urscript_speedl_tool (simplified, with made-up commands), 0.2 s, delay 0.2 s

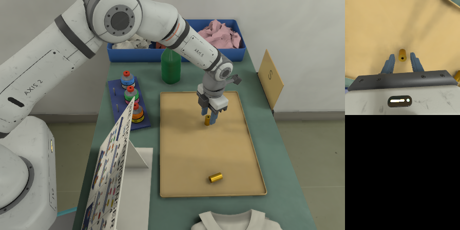R 138 676 593, 0 100 0, 50 0 -87, 40. Base. Camera 720, 1 75 66, 100 -1 0

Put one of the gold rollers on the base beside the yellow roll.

speedl(in_tool([0.001, 0.000, 0.008, 0.00, 0.00, 0.00]), a=5)
rq_move(188)
set_base([0.000, 0.000, 0.00])
